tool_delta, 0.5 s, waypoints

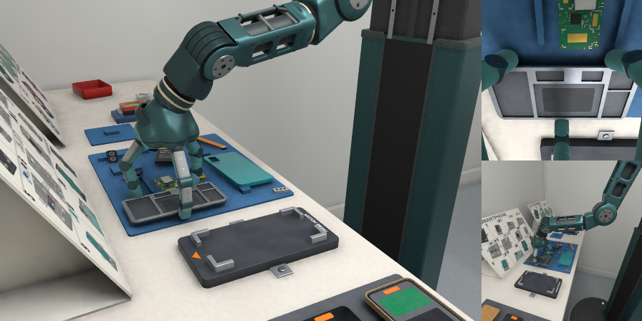R -114 346 660, 0 100 0, 100 0 -5, 98, tips 0 -57 153, 49 28 153, -51 29 153. Base. Camera 369, 0 40 92, 100 0 0

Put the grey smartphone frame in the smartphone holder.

R500501491500500500483t500505500i494497500m509495500 B500500500
